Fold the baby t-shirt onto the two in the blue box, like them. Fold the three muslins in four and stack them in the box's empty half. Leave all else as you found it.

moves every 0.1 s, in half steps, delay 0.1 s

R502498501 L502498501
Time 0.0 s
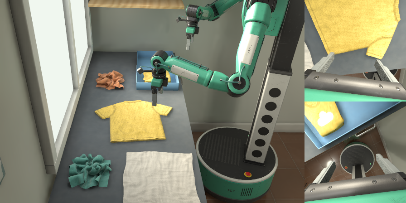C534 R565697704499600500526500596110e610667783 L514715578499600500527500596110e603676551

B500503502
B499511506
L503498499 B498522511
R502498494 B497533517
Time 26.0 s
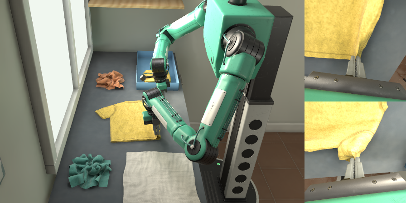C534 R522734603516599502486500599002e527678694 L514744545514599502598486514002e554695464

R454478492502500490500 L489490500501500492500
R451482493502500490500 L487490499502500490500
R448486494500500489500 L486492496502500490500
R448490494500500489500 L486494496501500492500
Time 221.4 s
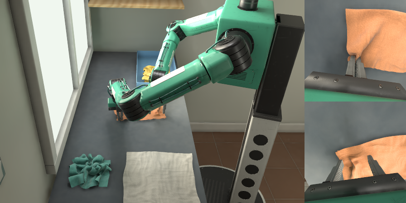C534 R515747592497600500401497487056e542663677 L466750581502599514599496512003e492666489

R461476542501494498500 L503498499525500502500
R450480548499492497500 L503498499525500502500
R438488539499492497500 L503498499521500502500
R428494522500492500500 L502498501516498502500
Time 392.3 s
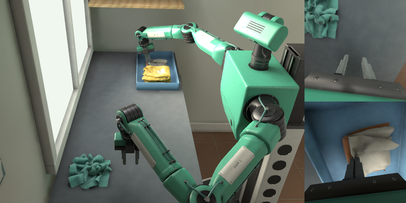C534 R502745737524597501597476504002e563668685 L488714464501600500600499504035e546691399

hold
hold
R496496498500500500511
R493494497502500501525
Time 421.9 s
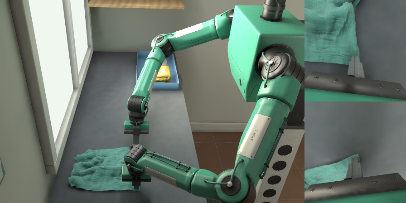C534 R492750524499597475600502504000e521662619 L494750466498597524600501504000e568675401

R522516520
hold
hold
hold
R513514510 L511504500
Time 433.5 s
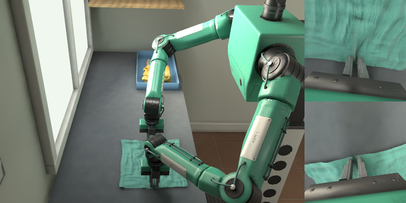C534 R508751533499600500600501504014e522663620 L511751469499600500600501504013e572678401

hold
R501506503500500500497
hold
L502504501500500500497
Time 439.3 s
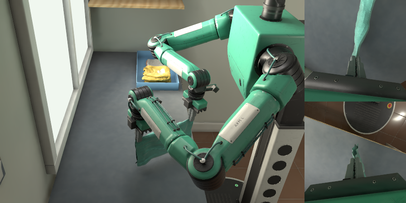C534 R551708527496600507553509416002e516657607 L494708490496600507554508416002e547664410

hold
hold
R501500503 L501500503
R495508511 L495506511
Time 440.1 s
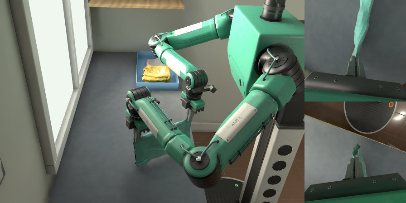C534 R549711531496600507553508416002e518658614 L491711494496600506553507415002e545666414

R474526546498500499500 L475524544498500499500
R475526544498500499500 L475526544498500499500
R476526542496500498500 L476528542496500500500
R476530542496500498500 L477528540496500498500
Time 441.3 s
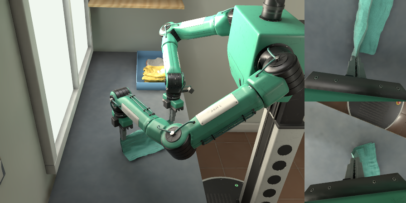C534 R532733557502600497554496416002e532656649 L475733520503600496553495415002e530671449

R478534536491500496500 L481534535491500496500
R478532536490500494500 L478530536491500496500
R478532536488500493500 L478530536490500494500
R478530536488500493500 L476528536488500493500
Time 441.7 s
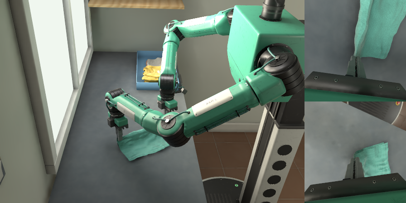C534 R527741565506599490553488416002e539655657 L470741528506599490553488416002e528671465

R478526536488502493500 L476524536487500495500
R483518530490502494500 L483518530489500495500
R489512521493500495500 L488510519493500497500
R494504510496500498500 L495502507
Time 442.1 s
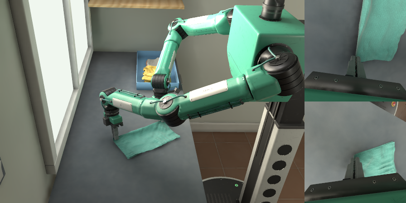C534 R522747573511598481552478417002e544655663 L465747536512597481552477418002e527667489

hold
hold
R503498497 L503498497
hold
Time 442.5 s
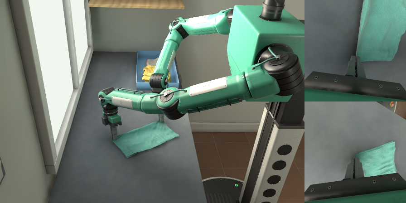C534 R521747574512597479552476418002e545654664 L464748537513597480552476418002e527665494

hold
hold
R502498496 L504496495
R502498494 L505496493
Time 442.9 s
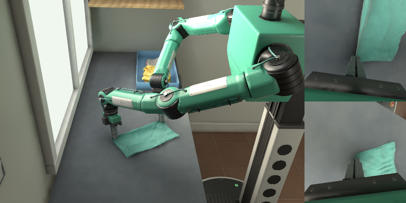C534 R521747574512597479552476418002e545654664 L464748538513597480552476418002e527665494

hold
hold
hold
R500498500503498499510 L504496502500500500510
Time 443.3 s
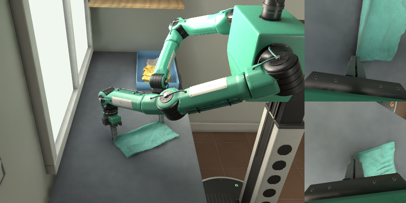C534 R521747574512597480552476418002e545655664 L464748537513597480552476418002e527665493

R498496504504498500524 L501496503502500501524
R495492507507500503500 L500492506507500505500
R494486508510500506509 L497486507510500506512
R495474507513500510500 L496476509514500508500
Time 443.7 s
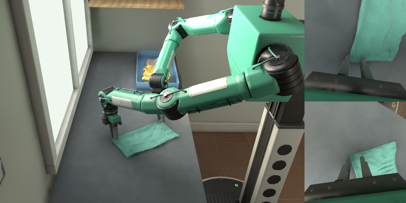C534 R520747575512598483552479417026e544654664 L464747538511598482552479417026e527666492

R497468507513500510500e486480496 L497468507514500508500
R498478506508500506500 L501476503508500506500
R500490500504500502500
R502498501 L502498501502500501500
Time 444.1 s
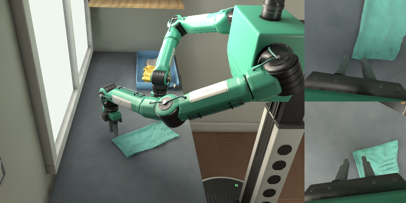C534 R519742576506599491553489416035e542651663 L462742540506599490553488416035e526667483

hold
hold
hold
R501484498503494503500 L512486488503494503500
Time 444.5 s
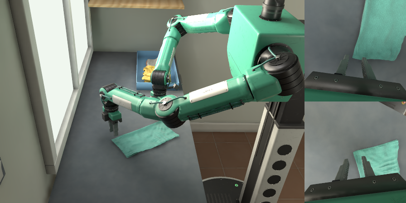C534 R519742577506599491553489416035e542651663 L462742540506599491553489416035e526667483

R497470501508486506500 L523472477507486505500
R494460500510478506500 L533464468510478506500
R490458498510472508500 L537462468512472507500e509516411
R487466499508470508500 L540470471508470506500
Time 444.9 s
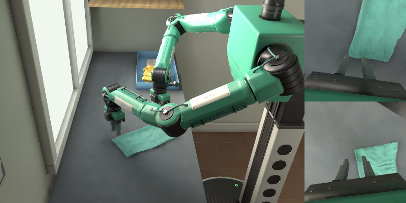C534 R518737577503600496561495421035e540648663 L466737537503600495561495421035e527670470

R485476500505468504500 L542480476505468504500
R483486499502468501500 L542492483502466501500
R482492497500468500500 L541498485501466498500
R480494496498468499500 L538498486500468500500
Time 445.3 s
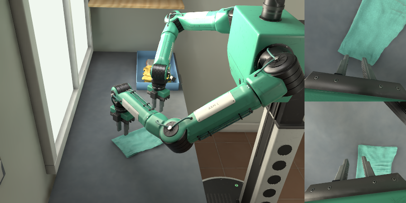C534 R515731577500600500578500438035e538644662 L475733531500600500578500438035e530674456

R478494495498466499500 L538500486500468500500
R479494493498466499500e485484489 L538500486500468500500
R476494494496468498500 L540500488500468500500
R474494494496468498500 L537500489500468500500
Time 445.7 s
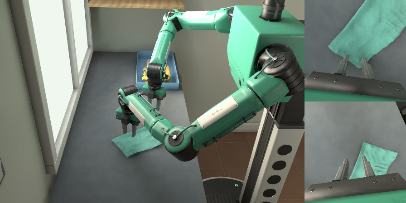C534 R510731576501600499591499460035e535642660 L483733529500600500591500459035e535679451

R475496492494468498500 L536500491499468497500
R473496491494468500500 L536500491500468500500
R473496493494468500500 L536502491500468500500
R473496491494468500500 L536502491500468500500
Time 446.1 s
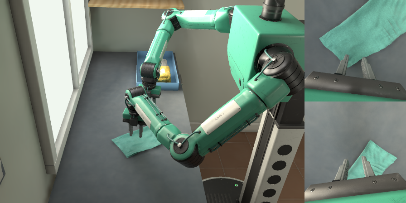C534 R504730575503600496598496483035e533640658 L490733527500600500598500483035e540683448

R473496491492468499500 L536500496500468500500
R472498490492468499500 L536502496500468500500
R472498490490470498500 L535502495500468500500
R472496490490470498500 L535504495500468500500
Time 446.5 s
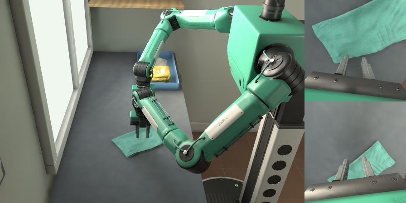C534 R497730573506599491600495508035e532640657 L498734526500600500600500507035e545688446

R473496491489468500500 L532504496500470500500
R472498490489468500500 L534504497500470500500
R472498490487470499500 L533504499500470500500
R472498488487470499500e489502485 L533504499500470500500
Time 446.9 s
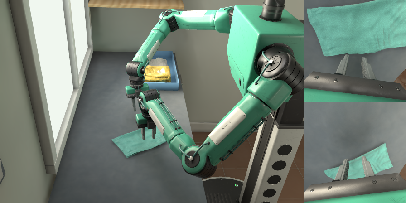C534 R491729572510598485595495531035e530640654 L505735525500600500595500530035e551692445

R474498489487472501500 L531504498500470500500
R478498491488478502500 L524504499500476500500
R485498494491484501500 L520502500500484500500
R493498497496490500500 L513500501500490500500
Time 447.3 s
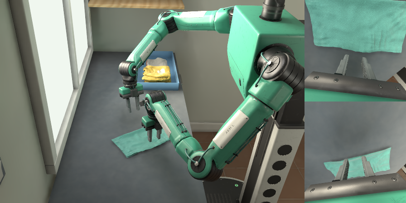C534 R485729569514597478587499550035e529641652 L511737525500600500587500550035e556696445

hold
hold
L501498498
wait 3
L500500500
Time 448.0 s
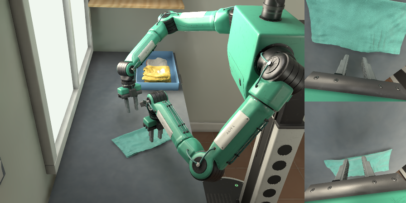C534 R484729569515596477584500554035e528642651 L512737525500600500584500554035e557697445

hold
hold
hold
L498512504500500500511
L495526511
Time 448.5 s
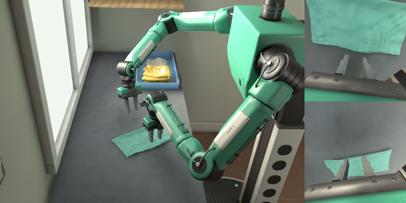C534 R484729569515596477584500554035e528642651 L512737525500600500584500554035e557697445

L493540517498500499500
L491546516
L495540513
L497530507
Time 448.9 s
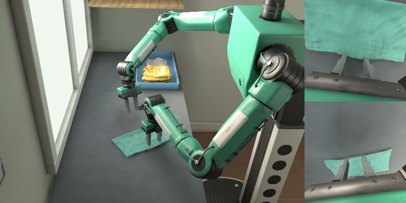C534 R484730569515596477584500554035e528642651 L510745528501600499584500554046e557698449

hold
L503504499
hold
hold
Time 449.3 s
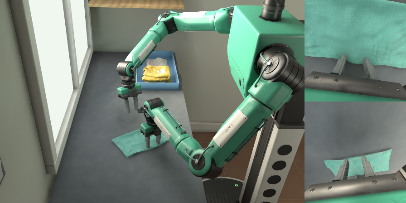C534 R484729569515596477584500554035e528642651 L509749529500600499584500554046e557699450

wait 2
L501500498
L501502498
L503502499
L502502501
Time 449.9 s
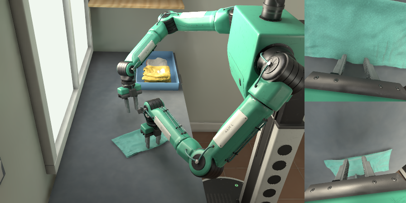C534 R484729569515596477584500554035e528642652 L509750529500600499584500554046e558699450

L502502501
hold
L501502498
L499502502
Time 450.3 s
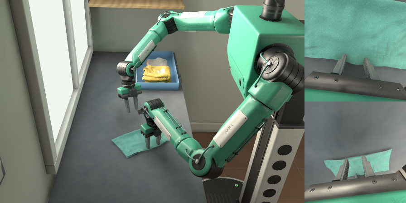C534 R484729569515596477584500554035e528642651 L509751530500600499584500554046e558699451

L497502507
L496502509
L494502508
L494502508
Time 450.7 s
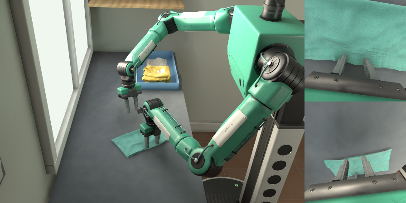C534 R484729569515596477584500554035e528642651 L508751531500600499584500554046e557699452

L494502510
L494500510
L495500511
L496500509
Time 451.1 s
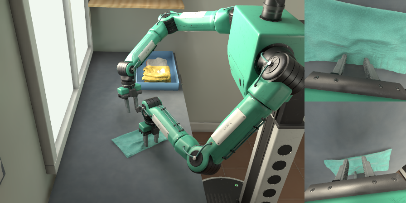C534 R484730569515596477584500554035e528642651 L507751533501600499584500554046e556699454

L495500507
L496500505
L499500502
hold
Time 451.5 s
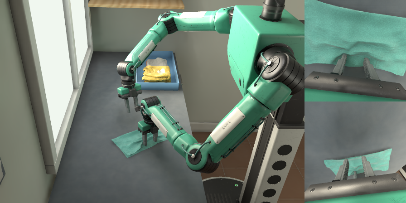C534 R484729569515596477584500554035e528642651 L506751535500600499584500554046e555699456

hold
L503488499
L503476499501500503490
L502466494501500503488
L507464488
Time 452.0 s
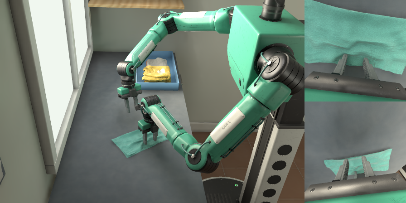C534 R484730569515596477584500554035e528642651 L506748535500600500584500554036e555698456

L516474476
L522488468
L519496469
L514496476
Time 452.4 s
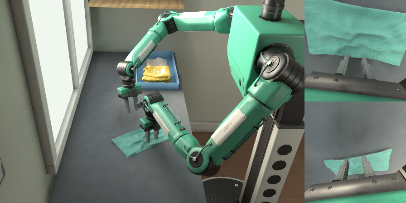C534 R484729569515596477584500554035e528642652 L509743531499600500584501553034e556698451

hold
L504498495
hold
hold
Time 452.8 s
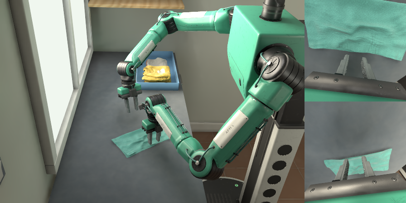C534 R484729569515596477584500554035e528642652 L510743528499600500584501553034e557699448

L498504506503500499504
L494510515
L492518520
L492524520
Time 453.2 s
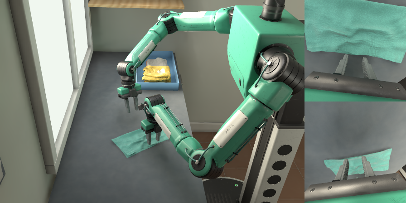C534 R484729569515596477584500554035e528642651 L509745530500600501584500554038e557699449

L495522513
L498518504
L500510500
hold
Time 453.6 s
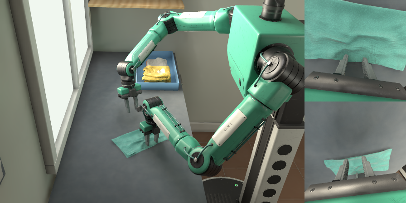C534 R484730569515596477584500554035e528642651 L508750532500600501584500554038e557699453

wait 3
L503500499
L503502499
L503502499
hold
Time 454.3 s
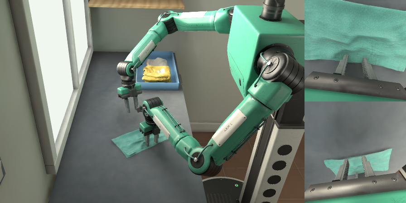C534 R484729569515596477584500554035e528642652 L508750533500600501584500554038e557699453

L503500499
hold
L501502498
L498502504
L497502507
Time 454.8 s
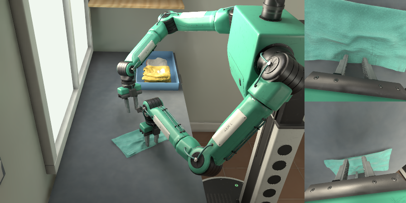C534 R484729569515596477584500554035e528642652 L508751533500600501584500554038e557700453

L494502510
L494500510
L494500510
L494500510
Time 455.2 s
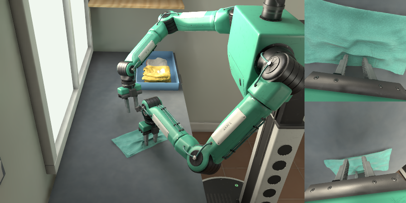C534 R484729569515596477584500554035e528642651 L507751535500600501584500554038e556699456

L495500511
L496502509
L498500506500502500500
hold
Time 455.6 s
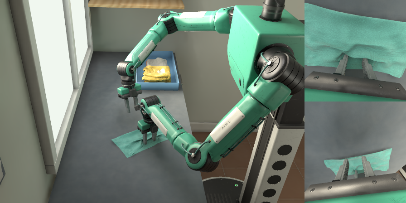C534 R484729569515596477584500554035e528642651 L505751537500600501584500554038e555699458

L501500498500500500500
hold
hold
L501488498
L502476496500500500494
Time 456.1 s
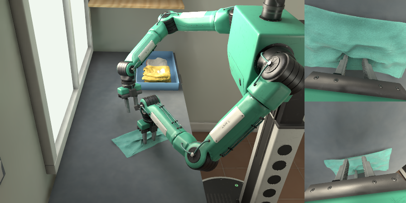C534 R484729569515596477584500554035e528642651 L505751537500600500585500553038e554699459

L506468492
L511468485
L516478472
L520488467
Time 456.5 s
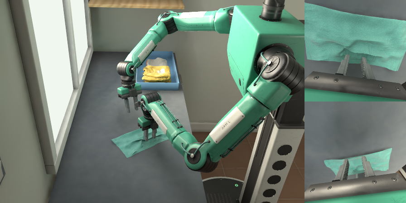C534 R484729569515596476584500554035e528642652 L506745535500600500585500553032e554698456

L519496469
L514498478
L507498488
hold
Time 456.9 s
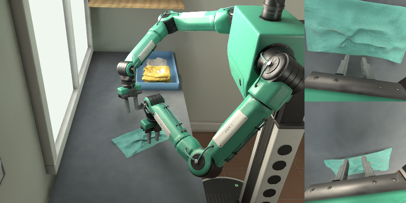C534 R484729569515596477584500554035e528642652 L509744530500600500585500553032e557699450

hold
L501504503499498502500
L500512506
L501520507
